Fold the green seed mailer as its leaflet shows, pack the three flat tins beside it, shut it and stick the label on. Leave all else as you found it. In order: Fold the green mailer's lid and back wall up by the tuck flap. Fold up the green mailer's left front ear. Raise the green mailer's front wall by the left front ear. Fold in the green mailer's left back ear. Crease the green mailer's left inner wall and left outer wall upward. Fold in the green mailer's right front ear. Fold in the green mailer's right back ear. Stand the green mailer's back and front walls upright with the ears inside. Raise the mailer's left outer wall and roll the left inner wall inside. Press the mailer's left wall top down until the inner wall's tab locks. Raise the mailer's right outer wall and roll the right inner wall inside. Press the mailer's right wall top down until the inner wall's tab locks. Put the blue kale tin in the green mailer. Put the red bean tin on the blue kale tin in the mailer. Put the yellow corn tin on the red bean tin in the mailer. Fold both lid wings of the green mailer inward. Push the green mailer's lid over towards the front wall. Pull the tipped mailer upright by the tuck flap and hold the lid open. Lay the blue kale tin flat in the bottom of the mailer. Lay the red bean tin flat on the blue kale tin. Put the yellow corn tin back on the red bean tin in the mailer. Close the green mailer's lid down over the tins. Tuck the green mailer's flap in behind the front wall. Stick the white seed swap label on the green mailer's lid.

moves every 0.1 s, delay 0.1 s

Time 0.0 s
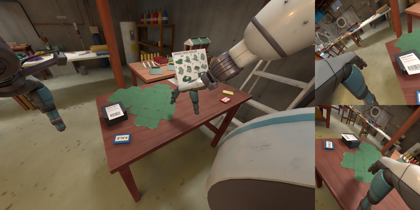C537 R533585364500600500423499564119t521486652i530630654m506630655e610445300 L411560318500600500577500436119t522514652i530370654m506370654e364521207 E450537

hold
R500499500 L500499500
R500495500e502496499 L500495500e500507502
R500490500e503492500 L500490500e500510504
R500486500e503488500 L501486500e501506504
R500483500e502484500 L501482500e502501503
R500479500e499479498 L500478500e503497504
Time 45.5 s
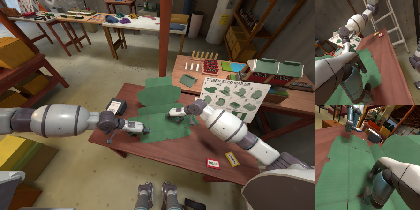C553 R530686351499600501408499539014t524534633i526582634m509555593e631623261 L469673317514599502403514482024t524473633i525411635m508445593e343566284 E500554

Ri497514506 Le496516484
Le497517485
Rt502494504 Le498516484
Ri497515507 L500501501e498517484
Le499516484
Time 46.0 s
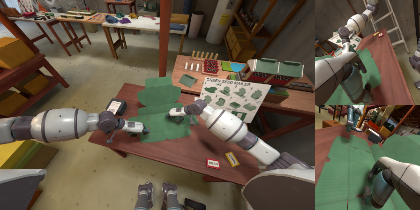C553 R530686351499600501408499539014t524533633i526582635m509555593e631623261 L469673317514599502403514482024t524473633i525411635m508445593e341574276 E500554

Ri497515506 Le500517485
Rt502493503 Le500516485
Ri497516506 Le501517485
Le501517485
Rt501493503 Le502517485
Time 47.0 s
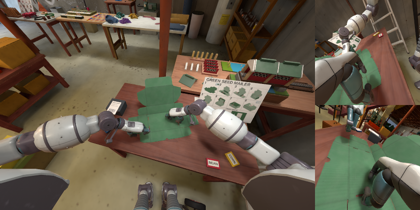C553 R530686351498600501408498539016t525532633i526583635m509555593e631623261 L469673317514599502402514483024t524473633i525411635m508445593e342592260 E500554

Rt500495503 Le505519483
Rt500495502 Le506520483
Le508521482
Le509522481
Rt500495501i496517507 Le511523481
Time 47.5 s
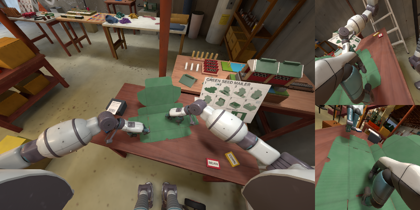C553 R530686351498600501408498539016t525532633i526583635m509555593e631623261 L469673317514599502402514483024t524473633i525411635m508445593e345602251 E500554

Rt500496501i496518507 Le512524480
Rt500496500 Le514524480
Rt500497500 Le516525479
Rt499498500 Le518526479
Le520526479
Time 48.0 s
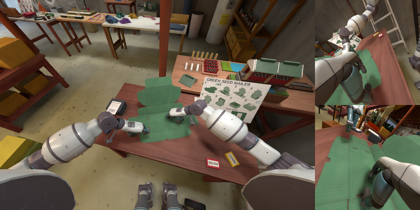C553 R530686351498600501408497539019t524530632i526584635m509555593e631623260 L469673317514599502403514483024t524473633i525411635m508445593e352615241 E500554

Le517520484
hold
hold
hold
L502518495
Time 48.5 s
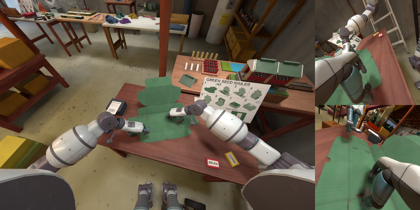C553 R530686351497600501408497539019t524530632i525584635m509555593e631623260 L469673317514599502402514483024t524473633i525411635m508445593e358623234 E500554

L504533490500501500500
L503532491
L501519498
Ri497516507 L501513501
L501512502
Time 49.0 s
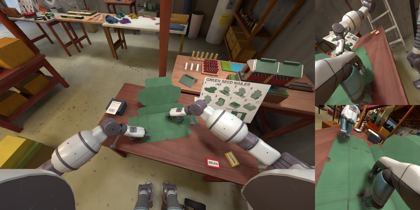C553 R530686351497600501408497539019t524529632i525584635m509555593e631623260 L471684314514599503402514484024t524473633i525411635m508445593e360625231 E500554

hold
L500504501
Lt500500501
hold
L501503502t501500502
Rt500499500i497515508 L505503502
L509502502
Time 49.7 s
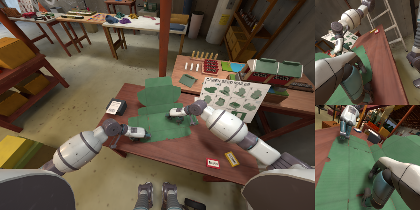C553 R530686351497600501408497539019t524529632i526584635m509555593e631623260 L471686314513599502402513484023t524472632i525411635m508445593e361626231 E500554

L510502502500500498500
L508501503500500497500
Rt499499500 L505499502501501491500t500499501
L504496502502501485500e497498485
L503494501503500482500t499496499
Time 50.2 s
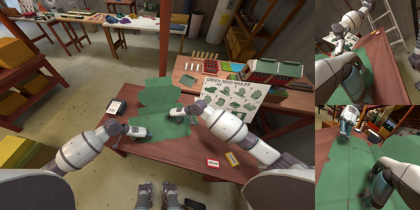C553 R530686351497600501408497539020t524529632i526583635m509555593e631623260 L474685315518598503403518484027t525475635i525411635m508445593e362627231 E500554

L502491501503499483500
L503489502502500485500t499493497
L505487503501500489500t499492496
Rt501502501 L508486504500500498500t499491496
Rt501504501i497517508 L512486504499500506500t498491497
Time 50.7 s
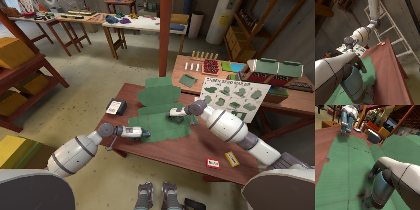C553 R530686352497600501408497539020t523528632i526583635m509555593e631623260 L475678315542590507411543485027t525476634i525411635m508445593e360625224 E500554

Rt501504501 L515487504498500512500t498492498
Rt501504500 L517488504497500515500t498492499
L519489505497500515500
Rt501503500 L519490506498500513500t499495500
L513495505499500508500t498498501
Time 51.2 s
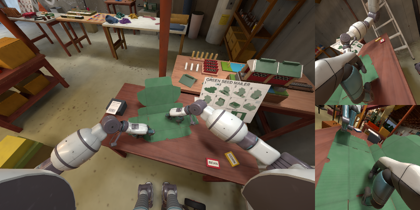C553 R530686352498600501408497539016t524533633i526584635m509555593e631623261 L480672315522597504404523484020t524469630i525412635m508445593e362626235 E500554

Lt499500502
Lt499502503
Lt500503503
Rt500500501 Lt500503503
Rt500499500 Lt500503502
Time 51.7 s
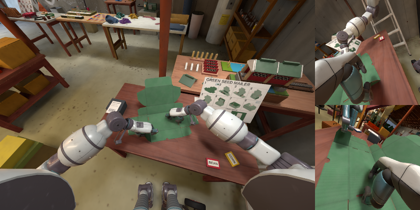C553 R530686352497600501408497539014t524534633i526584635m509555593e631623261 L482670316515599503403516484020t523469632i525412635m508445593e365628239 E500554

Lt500503502
Lt501502500
Rt500498501 L500500502t501498499i500501500
Ri497517507 L506497503499500499500t501494499i501505500
L514495504500500498500
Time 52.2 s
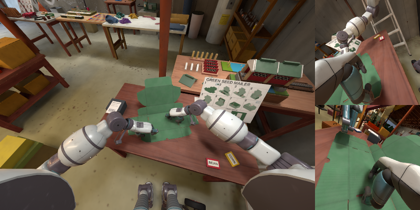C553 R530686351497600501408497539015t524534633i526584635m509555593e631623260 L483670316515599503403516484023t524472634i525412635m508445593e365628239 E500554

L520495505500500497500i500505500
L521498505500500496500t500499500i500505500
Rt500498501 L515505504500500499500
L506510502500500503500t500499500i501505500
L496513501499500508500t500497500i501505500
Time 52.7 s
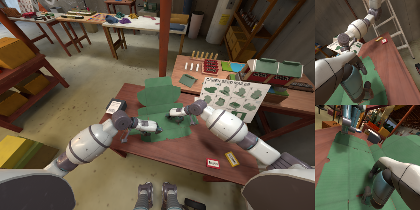C553 R530686351497600501408497539015t524534633i526584635m509555593e631623260 L491669317519598503403519484013t524466633i526419635m508445593e371633242 E500554

L490514500498500511500t500497500i501505500
Rt499497501 L491510500498500509500t500497500i500505500
L494504501499500505500t500497500i500505500
L495502500499500503500t500497500i500505500
L495501500499500503500t500496500i501505500
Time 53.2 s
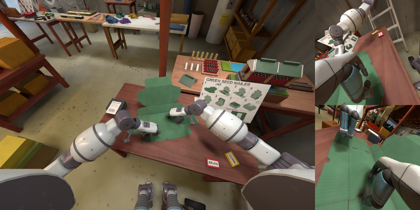C553 R530686351497600501408497539016t524533633i526584635m509555593e631623260 L488674317506600501402506484006t524462633i527427635m508445593e372633245 E500554

L495501501t500496500i501505500
Rt500499501 L495501501500500502500t500495500i501505500
Ri496518507 L495501501499500502500t500495500i500504500
Rt500499500 L497501501499500502500t500495500
L498501502t500495500
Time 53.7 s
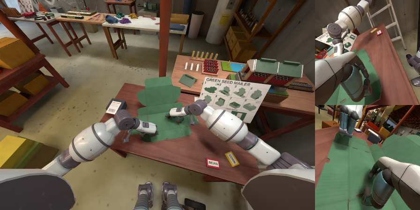C553 R530686351498600501408497539016t524532633i526584635m509555593e631623260 L485674316502600500401502484000t524456634i528434635m508445593e371632246 E500554

Rt500499500 L499501501500500501500t500495500
Lt500495499
Lt500498498i500502499m500500499
Lm500500496
hold
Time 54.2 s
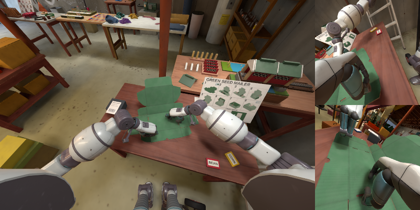C553 R530686351497600501408497539016t524532632i526584635m509555593e631623260 L485674316500600500401500484000t524452633i528435636m508445592e371632246 E500554

L500502502m500500496
Lm500500496
hold
hold
L501497508
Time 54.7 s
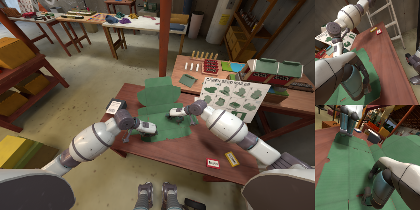C553 R530686351497600501408497539016t524532632i526584635m509555593e631623260 L485674316500600500401500484000t524452633i528435635m508445586e371632246 E500554

Rt501499500i497517507 L501494515
L500493520
L498496520m500500499
L497498520
L497500520
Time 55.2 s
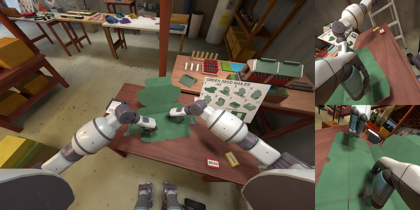C553 R530686351497600501408497539017t524532632i526584635m509555593e631623260 L484671324500600500401500484000t524452633i528435635m508445586e372632252 E500554

L497502521
L497504520e506503509
L497506519
L497509518
L496510518
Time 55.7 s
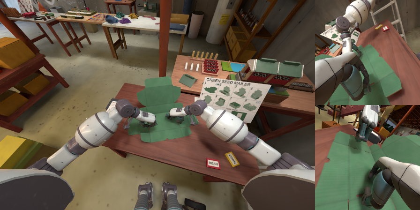C553 R530686351497600501408497539017t525532632i526584635m509555593e631623260 L483673333500600500401500484000t524452633i528435635m509445585e375633257 E500554

Rt499500500 L497512517
L498513515
Ri497516508 L498514512
L498513507
L499511503
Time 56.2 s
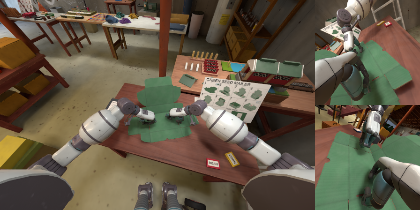C553 R530686351497600501408497539017t524532632i526584635m509555593e631623260 L482679340500600500401500484000t524452633i528435635m509445585e377633260 E500554

L500510502
L500509502
hold
hold
hold
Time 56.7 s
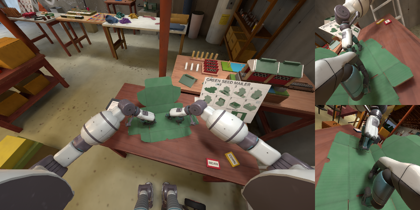C553 R530686351497600501408497539017t524532632i526584635m509555593e631623260 L482682341500600500401500484000t524452633i528435635m509445585e378634260 E500554

L498494497500500497500t500500499i500500499m500500501
L496486493501500494500t500508500i499490500m500500503
L494481492501500493500t500516501i497481500m500502505
L494481492501500492500t500518502i497481500m500501505
L494483490500500492500t500514502i498485500m500501504
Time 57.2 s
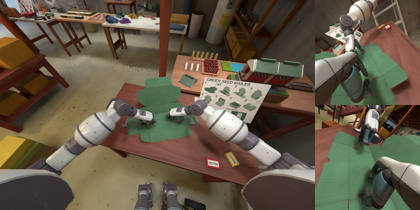C553 R530686351497600501408497539017t524532632i526584635m509555593e631623260 L480676338508600502402508484008t524463633i526422635m509446589e374632256 E500554

L494485489501499492500t500507500i499493500m500499503
L493490486501499493500t500502499
L493494483500500493500
Rt501501500 L492498481500500494500e488494475
L492500481500500495500
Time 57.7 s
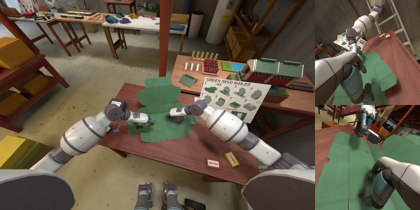C553 R530686351497600501408497539017t524532632i526584635m509555593e631623260 L477669330521598504404521483023t524472634i525412635m509446593e366628246 E500554

Ri497516508 L492501480500500495500
L493501481501500495500
Rt500500501 L492502481501500495500
L492502481500501495500
L493509483500501495500
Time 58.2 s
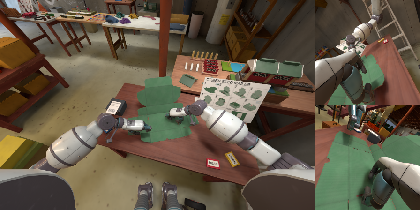C553 R530686351497600501408497539015t525533632i526584635m509555593e631623260 L474669319530595506406530484023t524472634i525412635m509446593e359624232 E500554

Rt499499501 L494517488500500495500
L497524494500500496500
L499526499500500498500
Rt499499502i497515508 L503525502
L507520503
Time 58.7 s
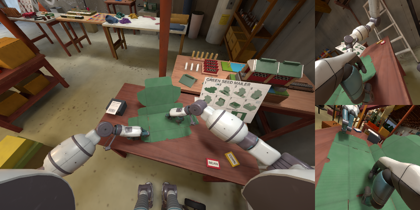C553 R530686351497600501408497539015t524533633i526584635m509555593e631623260 L472679314536593506408536484023t524472634i525412635m509446593e358623224 E500554

L512512504500500502500
L515504504499500504500
Rt499498501 L516499504499500507500
L515495504498500509500
L513491503498500511500
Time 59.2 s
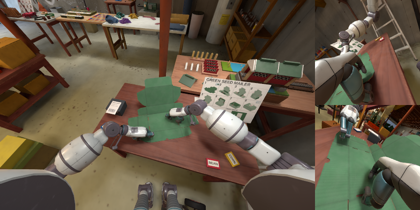C553 R530686351498600501408498539015t524533633i525584635m509555593e631623260 L479682315529596505406530484023t524472634i525412635m509446593e363628228 E500554

Ri497516507 L509490503498500513500
L510489504498500513500
L512489504497500512500
L514490505498500510500
L516491504499500507500e520513517
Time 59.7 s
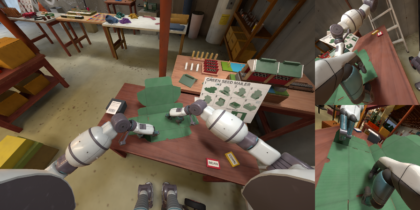C553 R530686351498600501408498539015t524533633i526584635m509555593e631623260 L484677316508600501402508483023t524472634i525412635m509446593e369632239 E500554

L517492504499500505500t500500499
Rt499498501 L518495504499500505500
L516497505499500505500
Ri497517507 L513500504499500504500
L507501503
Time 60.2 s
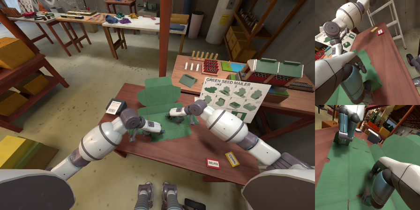C553 R530686351498600501408497539015t524533633i526583635m509555593e631623260 L492674317498600500401498483023t524472633i525412635m509446593e380638248 E500554

L502501502
Rt498497501
hold
Li500502500
L498501501i501505500
L496501500
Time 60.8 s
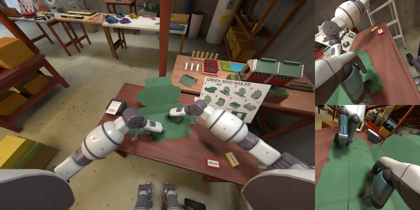C553 R530686351498600501408497539016t523532633i526584635m509555593e631623260 L493674318497600500401497483023t524472633i525412635m509446593e382639250 E500554

Rt500499501 L495500500i501505500
L495500500i500505500
L494501500500500499500i500505500
Rt500499500 L494501500i500505500
Ri497517507 L493501501500500499500i500505500
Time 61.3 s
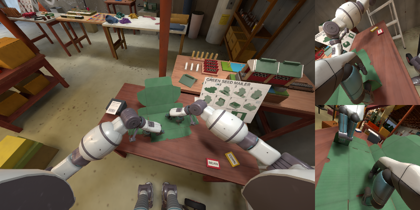C553 R530686351498600501408497539016t523532633i525584635m509555593e631623260 L491673317498600500401498483019t524472633i526420635m509446593e379638248 E500554

L494501501i500505500
Rt501500500 L494501500499500499500t500500501i501505500
L494501500i501505500
L493501501500500499500i501505500
L494501501i500505500
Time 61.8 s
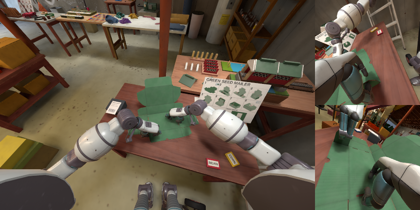C553 R530686351497600501408497539016t524532633i526584635m509555593e631623260 L488673316499600500401499483016t524473633i527428635m509446593e376636246 E500554

Ri497518507 L495501500i500505500
L496501501t500498499i500501499
Lt500494498i500502498m500500498
Lt501491498i501505497m500501496
Lt500491498i501507497
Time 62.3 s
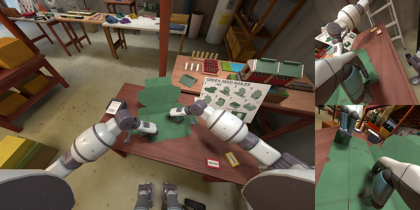C553 R530686351497600501408497539016t524532633i526584635m509555593e631623260 L486673316500600500401500483011t524471633i528433635m509446592e374635245 E500554

Lm500500496
Rt501500500i497517507 Lt500494499i501506499m500500496
Lt501493499i501506499m500500496
Lt501493499i501506498m500500496
Lt501491498i501506497m500500496
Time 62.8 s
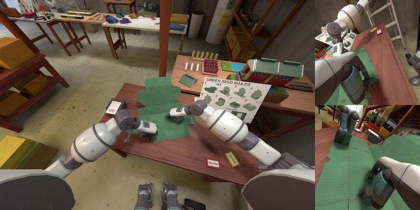C553 R530686351497600501408497539016t524533632i526584635m509555593e631623260 L486673316500600500401500483000t524461632i529440633m509446586e374635245 E500554

L500502501t500489497i501507496m500500496
L504503501t502483493i503513491m500499497
L508504501t503479490i504517487
L506505500m500498498
L501505499t503480490
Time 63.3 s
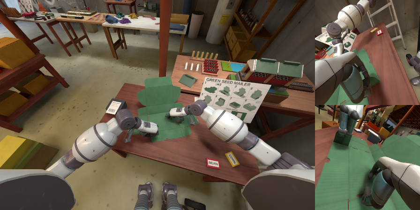C553 R530686351497600501408497539016t524533632i526584635m509555593e631623260 L487673316500600500401500483000t524459632i529440633m509445580e375636246 E500554

L498505499
L498505499
Rt499500500i497516508 L498505499
L498505499
L498505499
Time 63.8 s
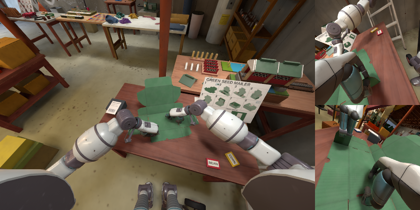C553 R530686351497600501408497539016t524533632i526584635m509555593e631623260 L487673316500600500401500483000t524459632i529440633m509444579e375636245 E500554

hold
hold
L499502507
L499499514
L498497521
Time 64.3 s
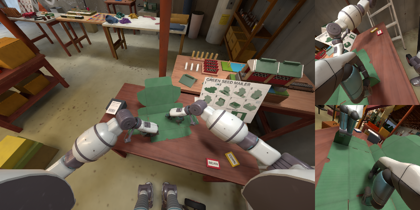C553 R530686351497600501408497539016t524533632i525584635m509555593e631623260 L487673316500600500401500483000t524459632i529440633m509444579e375635246 E500554

Rt500500501 L498497523
Ri497514507 L497498523
Ri497513507 L497500523
Ri498511506 L497502523e506501510
Ri498509506 L497505524
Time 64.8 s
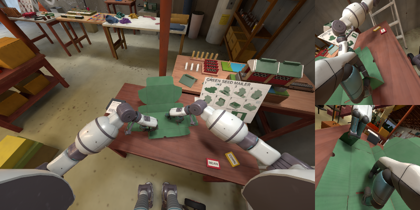C553 R530686352497600502408497539018t524533633i525588636m509555593e631623260 L486671326500600500401499483000t525459632i529440634m509444579e377635253 E500554

Ri498507506 L498509523
Ri498506506 L497514523
Ri499505506 L497518522
Ri499504506 L497519520
Ri499503506 L497520516
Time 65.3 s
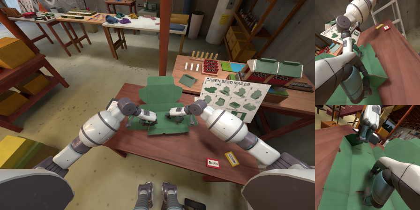C553 R530686352496600502408496540018t524533633i525589636m509555593e631623260 L485673336499600500401499484000t523459632i529440634m509444579e379635259 E500554

Ri499503506 L498521513
Ri499502505 L499521507
L500518503
Ri499502505 L499519501
Ri499501505 L499521501
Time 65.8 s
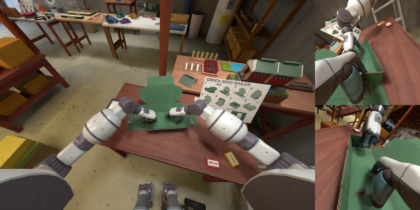C553 R529686352496600502408496540017t524533633i525587636m509555593e631623261 L484678342500600499401500484000t521460632i529441632m508444577e381636261 E500554

L499520500
Ri499500504
Ri500499504 Lt505478490i503516490
hold
R503515495
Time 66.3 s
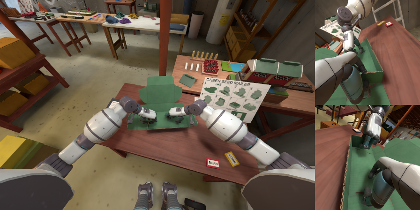C553 R529686352496600502408496540017t524533633i525586636m509555593e630623261 L484679342500600498401499484000t521460632i529441631m508444576e382636262 E500554

R504508495i500498504
R504501494498498496500 L499517497
R502497491499495497500i500496502
R500496489500491498500
R498497487500487498500i501497499 L499514497
